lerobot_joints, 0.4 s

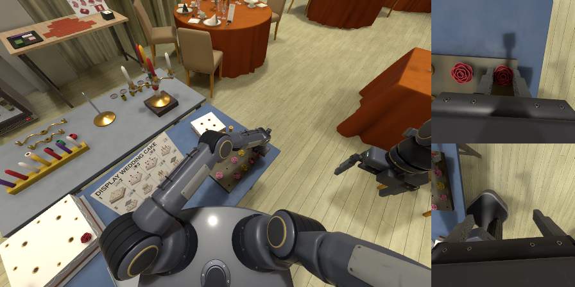R joints 13 -22 -22 114 -25 75 4, 199 -438 380, 0 0 -100, -57 -82 0, 110. L joints -38 99 8 38 -31 45 11, 514 -268 18, 17 -17 -97, -72 -69 0, 34. Torso joints 580. Base. Head -1 56. Camera 43 -4 830, 56 -1 -83, -3 -100 0
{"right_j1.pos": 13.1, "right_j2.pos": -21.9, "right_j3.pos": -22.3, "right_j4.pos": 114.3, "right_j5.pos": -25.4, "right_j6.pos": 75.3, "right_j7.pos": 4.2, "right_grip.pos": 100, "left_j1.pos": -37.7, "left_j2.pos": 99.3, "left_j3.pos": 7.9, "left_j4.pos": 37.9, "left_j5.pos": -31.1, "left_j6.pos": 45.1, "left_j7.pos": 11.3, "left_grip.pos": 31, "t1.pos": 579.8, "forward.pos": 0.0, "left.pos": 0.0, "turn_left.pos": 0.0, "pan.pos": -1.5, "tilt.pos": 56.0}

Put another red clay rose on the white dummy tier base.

{"right_j1.pos": 13.1, "right_j2.pos": -21.9, "right_j3.pos": -22.3, "right_j4.pos": 114.3, "right_j5.pos": -25.4, "right_j6.pos": 75.3, "right_j7.pos": 4.2, "right_grip.pos": 100, "left_j1.pos": -37.8, "left_j2.pos": 93.4, "left_j3.pos": 7.6, "left_j4.pos": 44.1, "left_j5.pos": -30.9, "left_j6.pos": 45.0, "left_j7.pos": 12.2, "left_grip.pos": 26, "t1.pos": 579.9, "forward.pos": -0.1, "left.pos": -0.1, "turn_left.pos": 0.0, "pan.pos": -1.5, "tilt.pos": 56.0}
